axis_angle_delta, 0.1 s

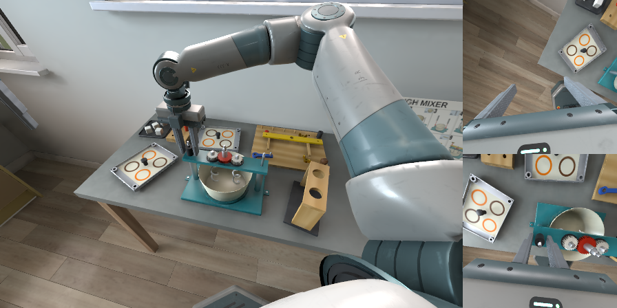R 582 -57 169, 0 0 -100, -56 -83 0, 36. L 679 388 311, 0 0 -100, 0 -100 0, 128. Base. Head -22 44. Camera 132 -29 567, 66 -27 -70, -37 -93 0

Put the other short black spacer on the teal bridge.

right position: 0.0 0.0 0.4
left position: 0.0 0.0 0.0; rotation: 0.85 0.52 -0.08 0.1
base: 0.0 0.0 0.0
head: 0.1 0.0
